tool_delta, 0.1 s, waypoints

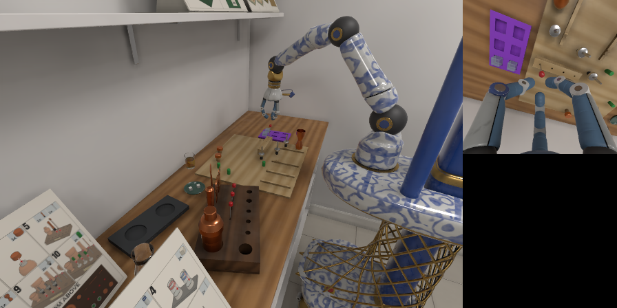R 195 451 1182, -3 100 4, -57 2 -82, 22, tips 0 -18 146, 17 10 146, -17 10 146. Base. Camera 616, -1 49 87, 100 1 0

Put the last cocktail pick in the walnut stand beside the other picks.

R504501521500500500499t500501500i500500500m500500500 B500500500
